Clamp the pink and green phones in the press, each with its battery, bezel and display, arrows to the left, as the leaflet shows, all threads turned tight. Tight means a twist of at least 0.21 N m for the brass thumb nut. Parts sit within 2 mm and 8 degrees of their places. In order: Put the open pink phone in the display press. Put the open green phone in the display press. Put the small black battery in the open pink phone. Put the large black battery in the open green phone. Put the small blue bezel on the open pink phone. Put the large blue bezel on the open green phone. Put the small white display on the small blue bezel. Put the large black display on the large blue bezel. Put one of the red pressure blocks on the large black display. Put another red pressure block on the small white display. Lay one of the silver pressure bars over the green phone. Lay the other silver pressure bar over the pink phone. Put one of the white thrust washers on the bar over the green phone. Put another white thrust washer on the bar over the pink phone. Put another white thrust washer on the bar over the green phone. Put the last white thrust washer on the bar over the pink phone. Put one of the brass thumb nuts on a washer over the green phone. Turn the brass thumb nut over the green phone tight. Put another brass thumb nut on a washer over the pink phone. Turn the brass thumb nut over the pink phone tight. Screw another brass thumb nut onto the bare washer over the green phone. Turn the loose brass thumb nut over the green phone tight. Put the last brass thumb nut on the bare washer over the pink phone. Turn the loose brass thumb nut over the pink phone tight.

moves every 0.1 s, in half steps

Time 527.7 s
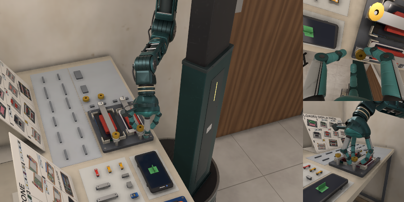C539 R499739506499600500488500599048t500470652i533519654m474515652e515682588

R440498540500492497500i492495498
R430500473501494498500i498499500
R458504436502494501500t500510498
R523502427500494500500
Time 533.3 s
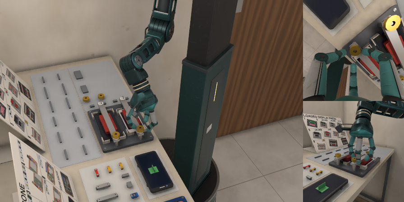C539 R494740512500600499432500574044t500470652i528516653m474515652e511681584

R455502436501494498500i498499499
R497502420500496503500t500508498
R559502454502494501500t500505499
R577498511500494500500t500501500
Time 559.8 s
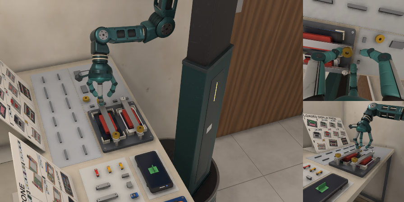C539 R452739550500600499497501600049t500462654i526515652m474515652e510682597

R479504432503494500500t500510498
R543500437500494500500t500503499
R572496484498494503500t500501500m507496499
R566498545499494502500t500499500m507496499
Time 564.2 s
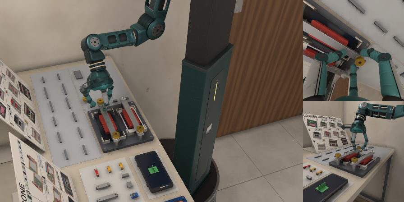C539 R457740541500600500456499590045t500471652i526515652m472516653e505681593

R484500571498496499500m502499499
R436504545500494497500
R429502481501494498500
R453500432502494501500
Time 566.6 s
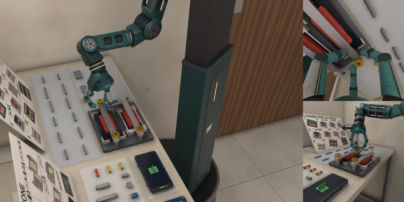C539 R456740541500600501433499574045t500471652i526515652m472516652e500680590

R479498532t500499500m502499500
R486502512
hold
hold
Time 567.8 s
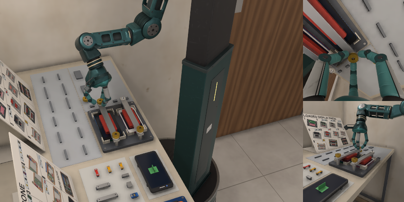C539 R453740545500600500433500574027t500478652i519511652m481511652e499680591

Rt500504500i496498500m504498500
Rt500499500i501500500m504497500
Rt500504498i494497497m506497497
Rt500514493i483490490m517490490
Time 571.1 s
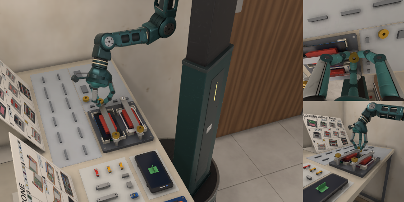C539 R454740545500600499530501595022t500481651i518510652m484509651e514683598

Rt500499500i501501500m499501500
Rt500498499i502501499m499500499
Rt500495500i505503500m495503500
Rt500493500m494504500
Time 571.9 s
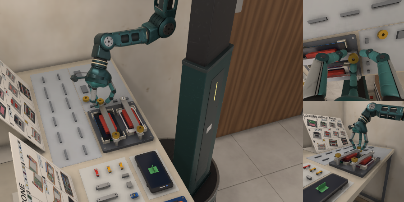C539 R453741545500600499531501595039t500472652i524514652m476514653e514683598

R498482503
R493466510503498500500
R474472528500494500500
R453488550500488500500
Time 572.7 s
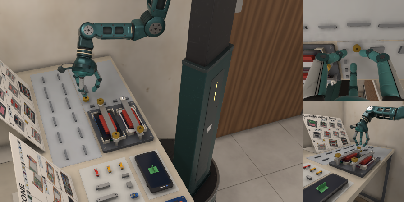C539 R437742562501600499516500599038t500472652i524514652m476514653e504681598

R485548516
R496530505502498501500
R500514500
hold
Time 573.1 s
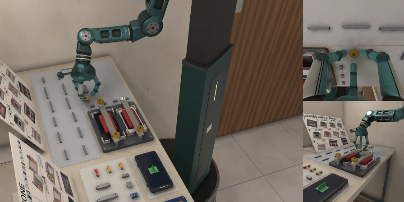C539 R436748564500600500514500599038t500472652i524514652m476514653e501681598

hold
hold
hold
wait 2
R502510501
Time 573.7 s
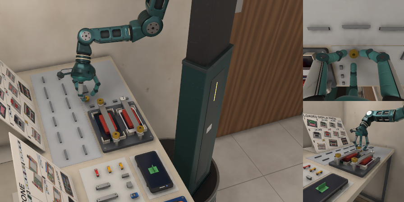C539 R436748564500600500514500599038t500472652i524514652m476514653e501681598

R503520502
R503526502
R500526500
R500518500
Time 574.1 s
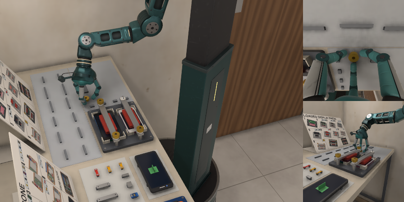C539 R436753564500600500514500599038t500472652i523514652m476514652e501681598

hold
hold
Rt500502500i498499500m502499500
Rt500504500i496498500m504498500
Rt500504500
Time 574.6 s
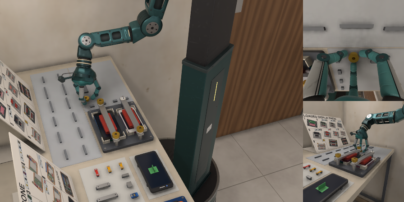C539 R436753564500600500514500599033t500475652i521512652m478513652e501681597

Rt500504500i496498500m504498500
Rt500504500i496498500m504498500
Rt500504500m504498500
Rt500504500i496498500m504498500
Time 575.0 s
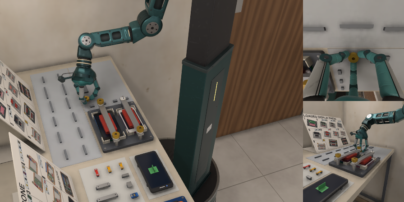C539 R436753564500600500514500599025t500479652i518510652m482510652e501681597

Rt500499500i501500500m504498500
Rt500501500i499499500m501500500
Rt500505498i494496497m506497497
Rt500510496i488493495m510494495
Rt500511495i486492493m513493493
hold
Ri488493494
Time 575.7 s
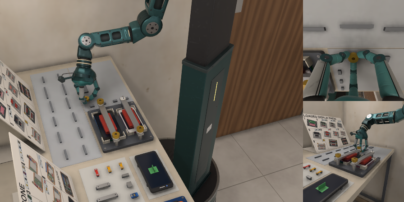C539 R436753564500600500514500599021t500480652i517510652m484509651e501681597

hold
hold
R502494501
R503480502
R508452499500496500500
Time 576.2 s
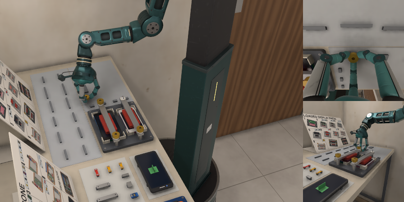C539 R436750564500600500514500599021t500480652i517510652m484509651e501681598

R522430494500488500500
R552420484500472500500
R584426478500458500500
R605458474500448500500
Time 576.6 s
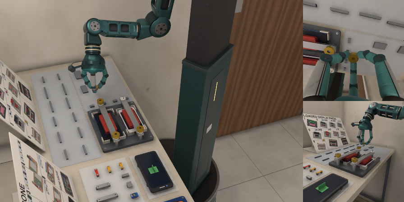C539 R449734560499600500491500600021t500480652i517510652m484509651e509682599

R613494470501442498500
R613510470501442498500
R603510473500448497500
R572508481500462497500i488492494m511493495
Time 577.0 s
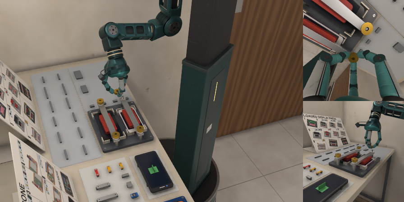C539 R472736555499600501453499588021t500480652i517510652m484509651e520683603

R540504490500478497500
R518502496i488492494
R506500499498498499500i488492494m511493494
Ri488492494m511493494
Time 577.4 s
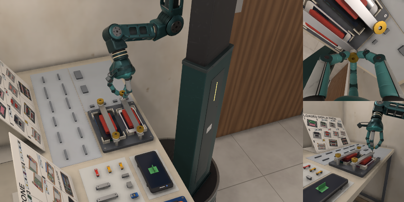C539 R475736554500600500447500585021t500480652i516510652m484509652e522683604

Ri488492494m511493494
Ri488492494m511493494
Ri489492494m511493494
Ri489491494m511493494
Ri489491494m511493494
Ri489491493m511493494
Ri489491493m511493494
R500500500i489491494m511493494
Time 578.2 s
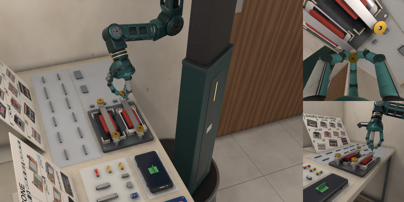C539 R475736554500600500447500585021t500480652i516509651m484509652e522683604

R500506500i489491494m511493494
R500510500i489491494m511493494
R500514500i489491494m511493494
R498514499500502500500i489491494m511493494
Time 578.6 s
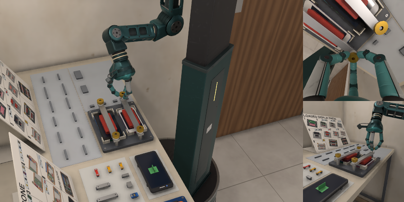C539 R475738554500600500447500585021t500480652i516509652m484509652e522683604

R498508499500514500500i489491494m511492494
R500502500500530500500i489491494m511492494
R498500499500560500500i489491494m511492494
R498500499500586500500i489491494m511492494
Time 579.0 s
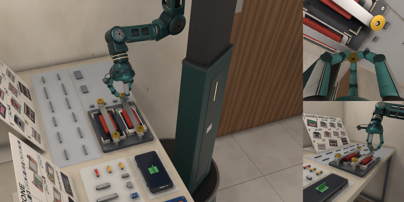C539 R475739554501600500469500595021t500480652i516509652m484509652e525683606

R500500500500598503500i489491494m511492494
R500500500500596503500i490491494m511492494
R498500499499578502500i490491494m511492494
R498500499497556500500i490491494m511492494
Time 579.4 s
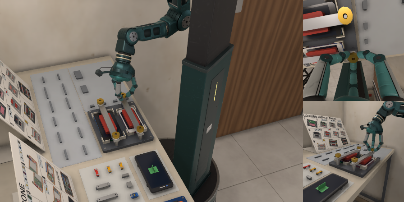C539 R475739554500600501535499594021t500481652i516509652m484509652e532682613

R498500499499530502500i490491494m511492494
Ri490491494m511492494
R498500499500502500500i490491494m511492494
Ri490491494m511492494
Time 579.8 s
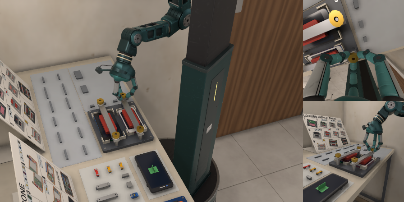C539 R475739554500600500547500588021t500481652i516509652m484509652e532681614

Ri490491494m511492494
Rt500508497i492493496m508494496
Rt500503499i497498499m503498499
Rt500499500i501500500m499500500
Rt500499500i501501500
Rt500498500i501501500m499501500
Rt500498500i502501500m498501500
Rt500494500i505503500m495503500
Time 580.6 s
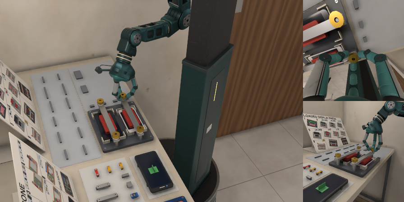C539 R475739554500600500547500588028t500477652i519511652m481511652e532681614

Rt500493500i507504500m492505500
Rt500494500
Ri504502500m496502500
Rt500498500
hold
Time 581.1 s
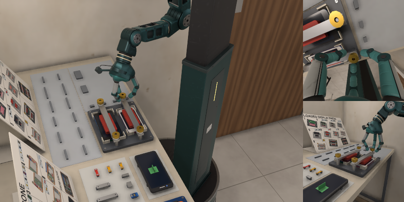C539 R475739554500600500547500588044t500470652i526515652m474515652e532681614

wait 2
R502500504
R514500528
R518500546
R479500524500496500500
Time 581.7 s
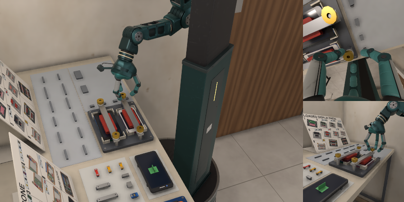C539 R477739558500600499547501588048t500463654i526515652m474515652e536680616

R443502490503492500500t500507499
R460500447501492498500t500508498
R508500423500494500500t500502500
R550498450499494502500m505497499
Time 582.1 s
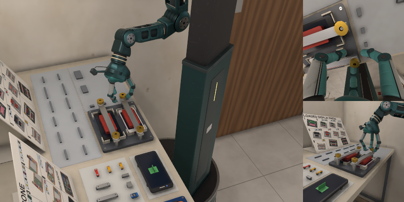C539 R471739550500600500543500590046t500471652i526515652m470517653e528682610

R575500507500492500500m505497499
R543500560500492500500t500499500m502499500
R499502582498494499500
R447498540497494500500
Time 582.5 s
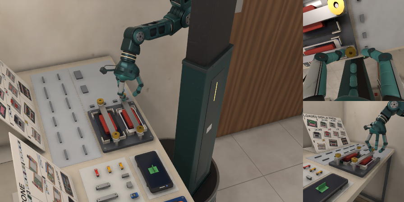C539 R479739557500600499538501593048t500464654i527516652m474515653e536680616

R423502489503492500500t500506499
R456504442503494500500t500511498
R512502424500494500500t500503499
R557496458499494502500
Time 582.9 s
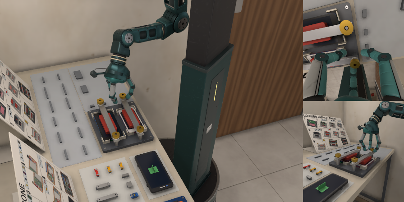C539 R471740549500600500532500595046t500471652i526515652m469518654e527682609

R578498516500492500500t500499500m506497498
R540498563499492502500m501499499
R489502577498494499500
R438500533498494499500i496498499
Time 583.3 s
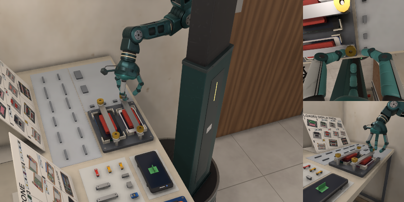C539 R479739558500600499527501596048t500465653i527516652m474515652e536680615

R420502480503494500500i499499500
R461502438503494500500t500510498
R521502428500492500500t500503499
R562498467499494502500t500501500m507496499
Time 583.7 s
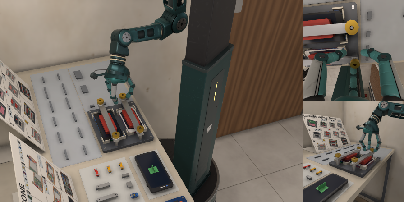C539 R472740549501600500521500598047t500471652i526515652m469518653e527682608

R576498525499494502500t500499500m507496499
R532500564499494502500m502499500
R479502574500494497500i493496498
R435500526500492500500
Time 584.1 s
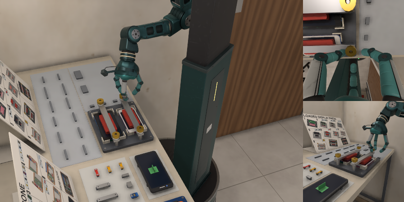C539 R479739558501600499517501599047t500465653i527516653m474515652e535681613

R422502471502492501500t500505499
R468502436501494498500t500510498
R529500432500494500500t500503500
R566498472499494502500t500501500
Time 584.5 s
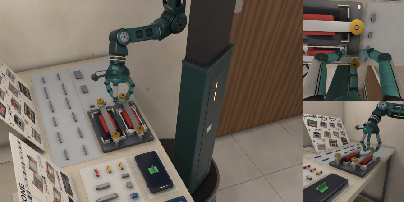C539 R472740549501600500511500599047t500471652i526515652m469518654e526683608

R573498533499494502500t500499500m506496498
R524500568499492502500t500499500m502499499
R471502571500492497500
R431500518500494500500m499500500
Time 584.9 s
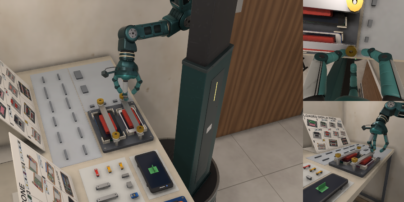C539 R478739559501600499505501600047t500466653i527516652m474515652e534681612

R425502463502494501500
R477502435503494500500t500509498
R538500436501494498500t500503499
R570498480499494502500t500501500m507496499
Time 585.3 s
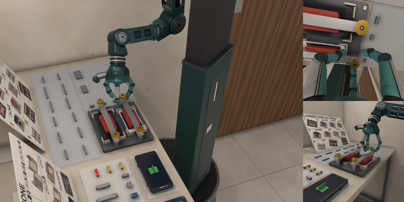C539 R473740549501600501500499600047t500470652i526515652m469518653e525683607

R569498535499494502500t500499500m506496499
R519498542m502499500
R472502521
R460500503i493496498
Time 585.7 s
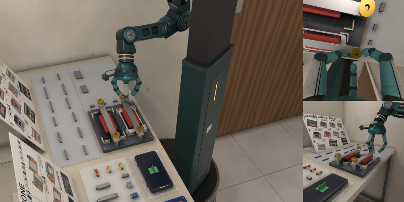C539 R477740554500600500497500600045t500470652i528516652m474515652e530682610

Ri498499500
hold
hold
hold
